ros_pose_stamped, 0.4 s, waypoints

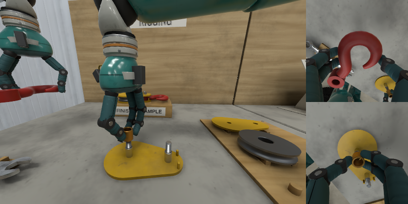R 397 77 60, 0 0 -100, 92 -38 0, 14, tips 0 -16 144, 12 14 146, -12 16 146. L 470 349 140, -1 -1 -100, 64 -77 0, 68, tips 0 47 145, 12 -39 147, -12 -38 147. Base. Head 4 14. Camera 202 7 175, 97 7 -24, 7 -100 0
right_pose: {position: {x: 0.3967, y: 0.0774, z: 0.0600}, orientation: {x: -0.831, y: -0.556, z: 0.001, w: 0.001}}
right_gripper: {position: 0.0138}
right_thumb: {thumb_x: 0.0000, thumb_y: -0.0158, thumb_z: 0.1444}
right_index: {index_x: 0.0115, index_y: 0.0145, index_z: 0.1459}
right_middle: {middle_x: -0.0115, middle_y: 0.0157, middle_z: 0.1460}
left_pose: {position: {x: 0.4697, y: 0.3486, z: 0.1400}, orientation: {x: 0.940, y: 0.340, z: -0.005, w: 0.004}}
left_gripper: {position: 0.0684}
left_thumb: {thumb_x: 0.0000, thumb_y: 0.0467, thumb_z: 0.1454}
left_index: {index_x: 0.0115, index_y: -0.0393, index_z: 0.1466}
left_middle: {middle_x: -0.0115, middle_y: -0.0383, middle_z: 0.1469}
base: {forward: 0.0000, left: 0.0000, turn_left: 0.000}
head: {pan: 0.068, tilt: 0.245}

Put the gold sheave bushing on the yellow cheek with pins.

right_pose: {position: {x: 0.3965, y: 0.0774, z: 0.0496}, orientation: {x: -0.831, y: -0.556, z: 0.000, w: 0.002}}
right_gripper: {position: 0.0000}
right_thumb: {thumb_x: 0.0000, thumb_y: 0.0007, thumb_z: 0.1367}
right_index: {index_x: 0.0115, index_y: 0.0011, index_z: 0.1409}
right_middle: {middle_x: -0.0115, middle_y: 0.0010, middle_z: 0.1402}
left_pose: {position: {x: 0.4692, y: 0.3484, z: 0.1422}, orientation: {x: 0.940, y: 0.340, z: -0.006, w: 0.003}}
left_gripper: {position: 0.0535}
left_thumb: {thumb_x: 0.0000, thumb_y: 0.0203, thumb_z: 0.1415}
left_index: {index_x: 0.0115, index_y: -0.0184, index_z: 0.1427}
left_middle: {middle_x: -0.0115, middle_y: -0.0184, middle_z: 0.1435}
base: {forward: 0.0000, left: 0.0001, turn_left: 0.000}
head: {pan: 0.067, tilt: 0.245}
